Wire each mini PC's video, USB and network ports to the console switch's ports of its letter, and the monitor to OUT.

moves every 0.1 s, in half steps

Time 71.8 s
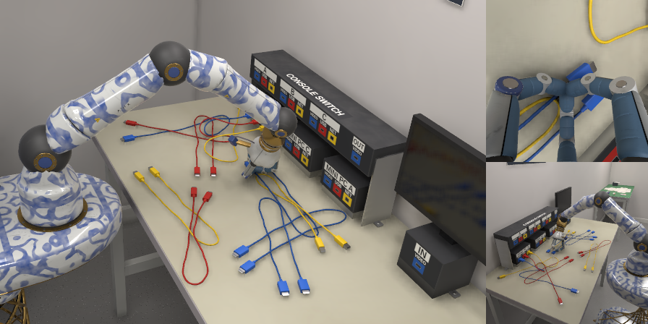C532 R523729591479587545559475576000t500491632i506503630m494503630e469632544

Ri498499500m502499499
hold
R498500504
R498494504
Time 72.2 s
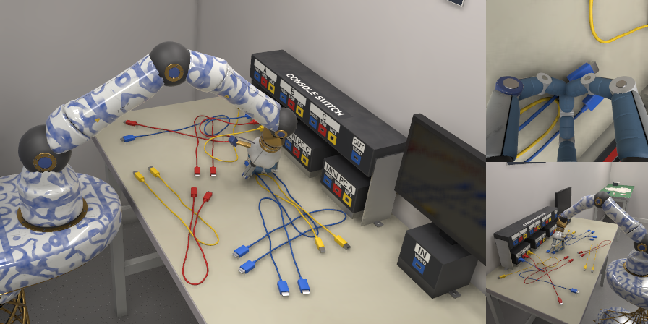C532 R523729591479587545559475576000t500491632i506503630m494503630e469632544

R501486502
R503476498
R504462492t500503498i497498498m504498498
R504456489t500502501i500500502m500500502
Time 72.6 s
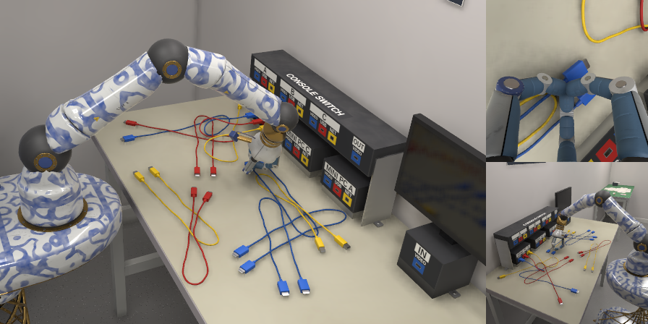C532 R523724591479587545559475576000t500492632i506503631m494503631e468630544

R504466492t500504501i498499502m503499502
R502484496i497499502
Rt500505496i495497497m505497496
Rt500510492i489494491m511493490
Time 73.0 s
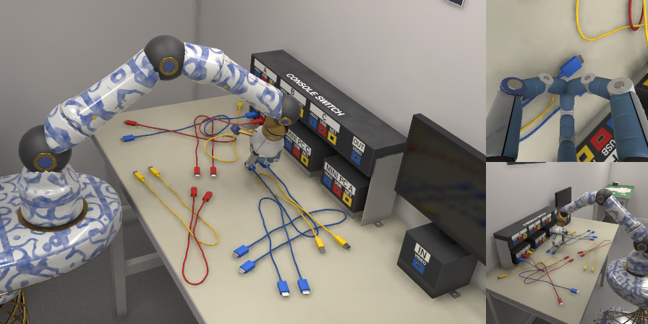C532 R524719590479587545559475576000t500493634i506504633m494504634e467628543

R500496500t500508494i491495493m509494493
R502488496t500504498i496498498m505497498
R502482493i497498498m504497498
hold
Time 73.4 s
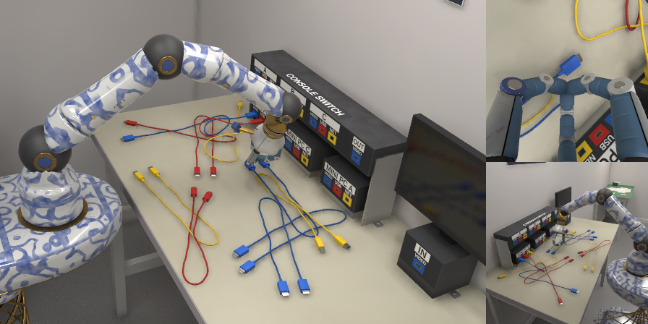C532 R524717589479587545559475576000t500493634i506504633m494504634e467627542

R502496499t500504497
hold
hold
R505492493t500503497m503498497
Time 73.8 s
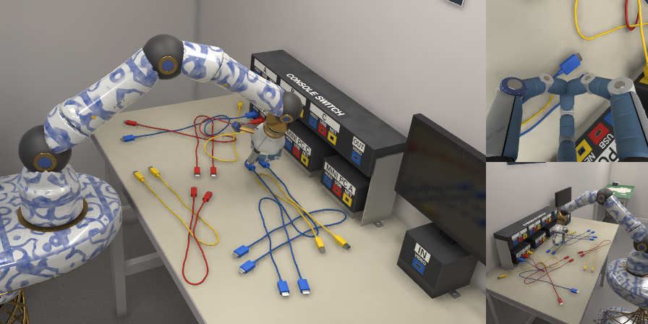C532 R524717589479587545559475576000t500493634i506504633m494504634e467627542

R510482487t500499498i501500499m499500498
R517472479499500498500t500492498i507503499m493504498
R520468477497500500500t500490499i509505500m491505499
R519472479
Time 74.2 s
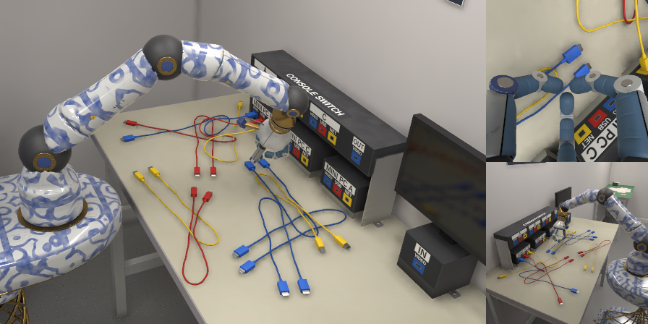C532 R528711584479587544559476577013t500485633i513507632m487507632e467627541

R516480485
R508488491499500498500
Rm500500501
hold
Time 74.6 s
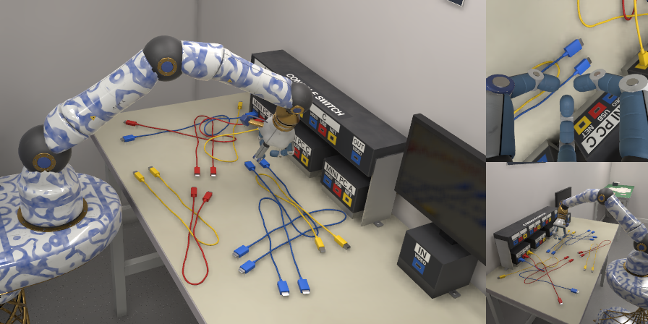C532 R529709583479588543559476577019t500482633i515509633m485509633e467627540

Rt500501500
R498502501
R493516508
R485534517501502502500
R478554527
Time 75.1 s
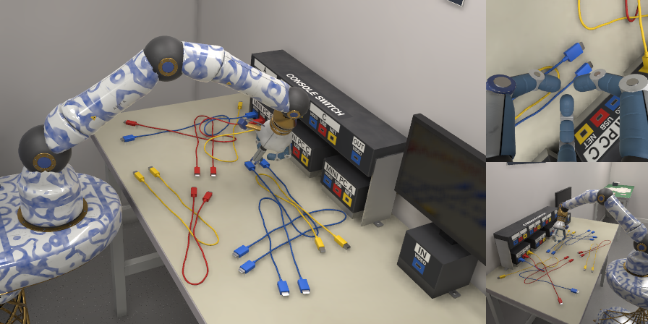C532 R527714585479587544560476576018t500483633i515509633m485508633e467628541

R475564533503500500500
R477558529503500500500
R483544521
R490528513
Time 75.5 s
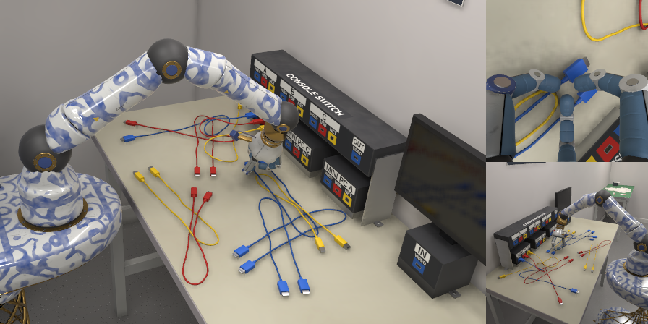C532 R523725591479587545560475576018t500483633i515509633m485508633e468630543

R495522509
R496518508501500502500
R497516505
R498510504
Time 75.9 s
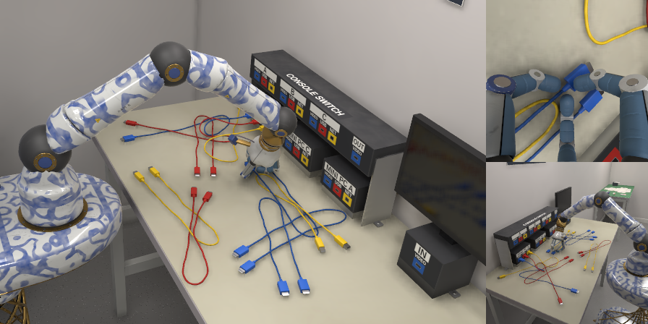C532 R522728592478586546560475576018t500483632i515509633m486509633e470632544

hold
Rt500499500m499500500
R498504501500500500500
hold
R498506501
Rt500502501i497499500m501499501
Rt500504501i495498500m503498501
R500506503
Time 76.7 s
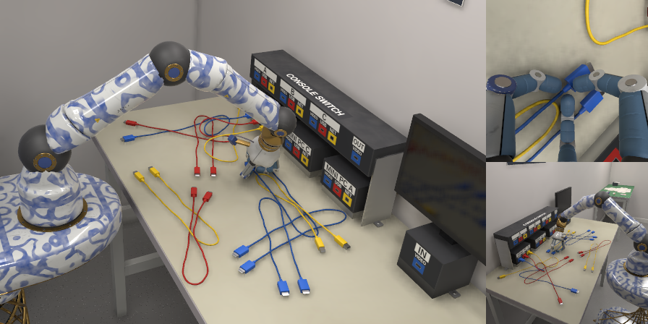C532 R522729592479587545560475576015t500485632i514508633m487509632e469632544

Rt500504500i495497499m504497500
Rt500504500m504497500
Rt500504500m504497500
Rt500504500i499500500m504497500
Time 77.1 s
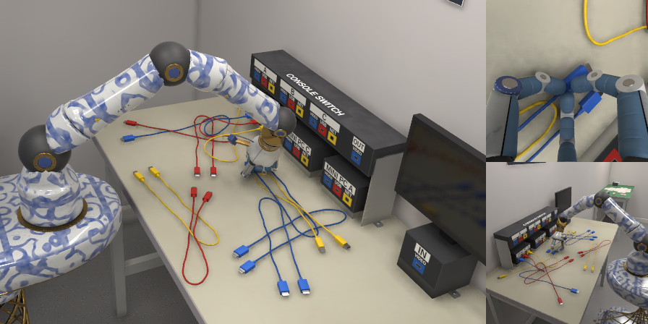C532 R522729593479586546560475576007t500490633i513507632m491506633e470632544

Rt500505500m500500499
Rt500503497i494497497m505497496
Rt500503497m506496496
hold
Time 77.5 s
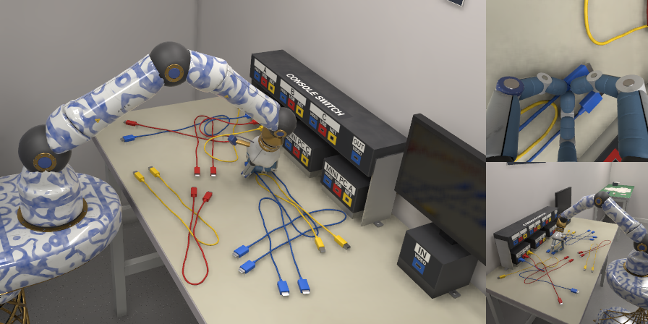C532 R522729593479586546560475576005t500491633i511506631m492506633e470632544

R500500500
R499496498t500504497i495498499m506496496
R500486497t500505497i495498499m507495495
R502474493t500506496i496498498m507495494
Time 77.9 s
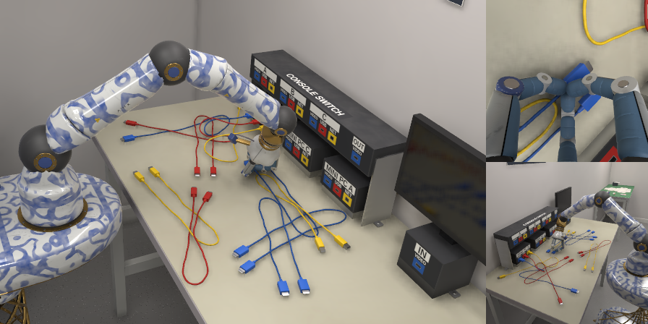C532 R522727592479586546560475576001t500491633i507504629m492506633e469631544

R504462492m508494493
R505454491t500507496i496498498m509493493
R504458489t500507495i495497497m510493492
R505466491
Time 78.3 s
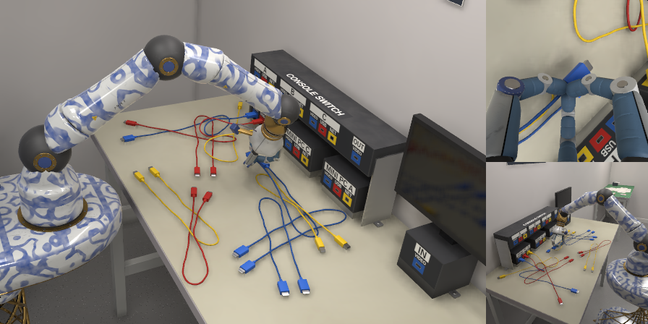C532 R523718590479586545560475576001t500492633i506504629m493506633e467628542

R503482495
hold
hold
hold
R500482500
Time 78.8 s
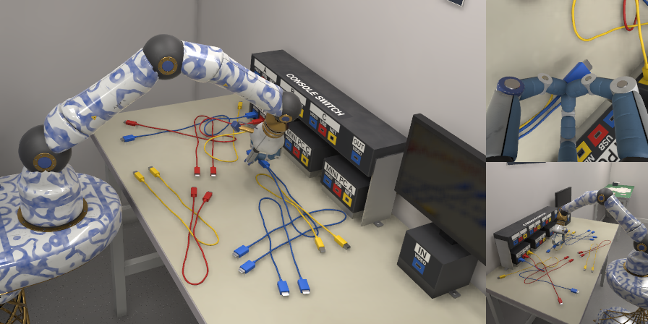C532 R524717590479586545560475576001t500492633i506504629m493506633e467627542

R500466497500504500500
R508464484500520500500
R515474468500540503500
R522484454501558504500
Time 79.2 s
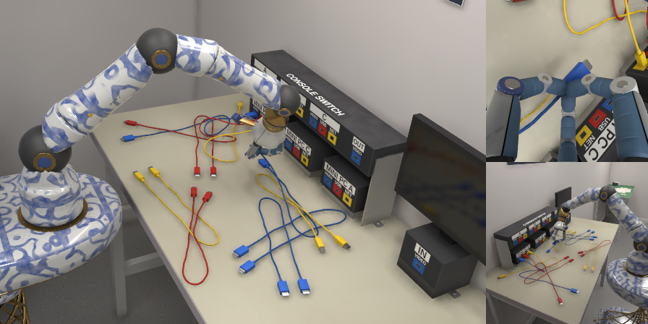C532 R525711586485586548571476566001t500492633i506504629m493506633e463622540

R526494449502570503500t500508494i494497496m511492491
R528500445502574503500t500509493i493496495m512491490
R526500446502574503500t500510493i492495494m513490489e467470493
R526500446502574503500t500511492i491495493m514490488
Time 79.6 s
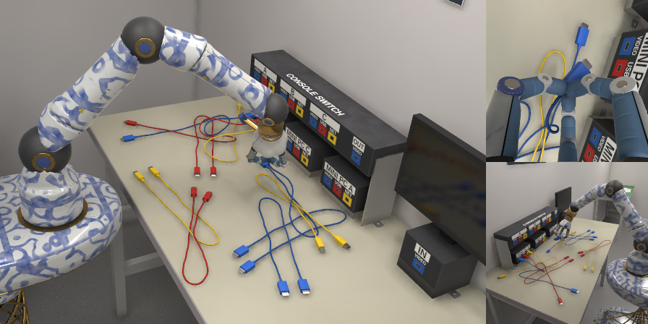C532 R532710575509585551595477520000t500492633i506503629m493506633e456615536

R527500448502574503500
R529500446504576502500
R527502448503574500500
R528502452503572500500
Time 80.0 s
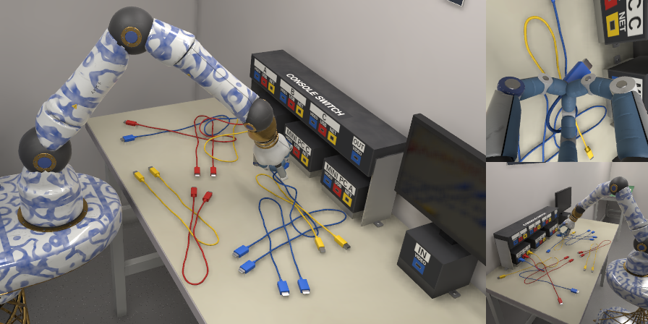C532 R538710564534585541592480467000t500492633i506504630m493507633e450611536

R534504455503570500500
R542510469502560499500
R548518487502544499500
R552524507500524500500
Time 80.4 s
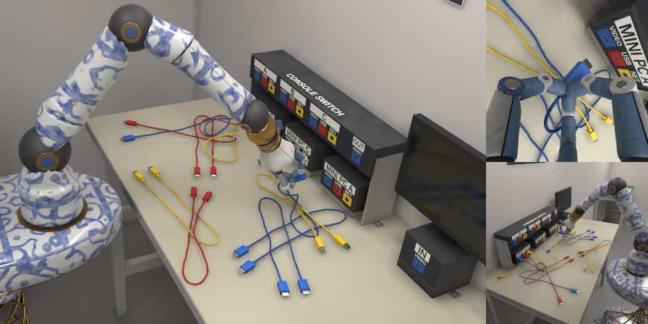C532 R547713557548584525570481431000t500492633i506504630m493507633e451613542

R549526520500510500500
R543524522
R533520520
R520512512t500509494i493496495m512490490
